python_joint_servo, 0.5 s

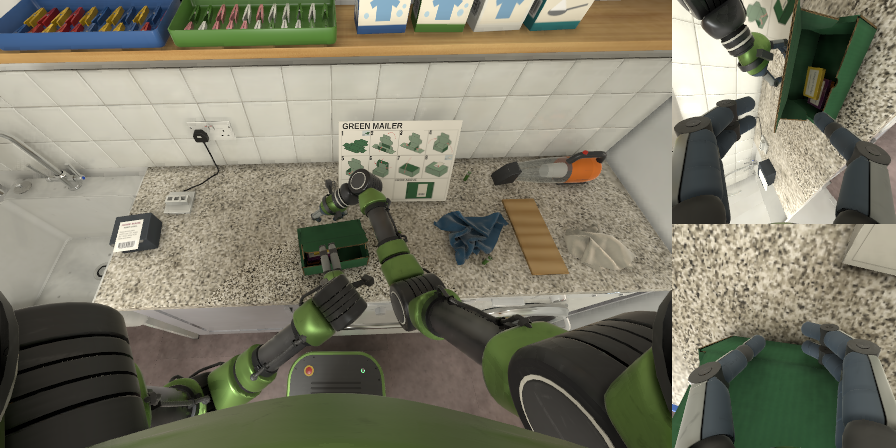R joints -16 21 70 49 -84 78, 598 30 80, 20 21 -96, 36 -93 -13, 40, tips 0 -30 145, 12 27 146, -12 27 146. L joints -58 -13 132 -16 -109 65, 373 14 227, 83 15 -54, -51 -18 -84, 65, tips 0 43 145, 12 -39 146, -12 -39 146. Torso joints 816. Base. Head 0 60. Camera 100 0 895, 50 0 -87, 0 -100 0
right.servo_j([-0.271, 0.373, 1.229, 0.852, -1.458, 1.355])
right.gripper.move(0.040)
right.move_thumb(0.000, -0.030, 0.145)
right.move_index(0.012, 0.027, 0.146)
right.move_middle(-0.012, 0.027, 0.146)
left.servo_j([-1.016, -0.234, 2.310, -0.282, -1.894, 1.133])
left.gripper.move(0.065)
left.move_thumb(0.000, 0.043, 0.145)
left.move_index(0.012, -0.039, 0.146)
left.move_middle(-0.012, -0.039, 0.146)
torso.move(0.816)
base.move(0.000, 0.000, 0.000)
head.move(-0.001, 1.046)

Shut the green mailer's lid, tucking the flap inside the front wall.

right.servo_j([-0.273, 0.356, 1.203, 0.855, -1.424, 1.318])
right.move_middle(-0.012, 0.028, 0.146)
left.servo_j([-0.908, -0.169, 2.190, -0.289, -1.862, 0.988])
left.gripper.move(0.048)
left.move_thumb(0.000, 0.033, 0.145)
left.move_index(0.012, -0.030, 0.146)
left.move_middle(-0.012, -0.030, 0.147)
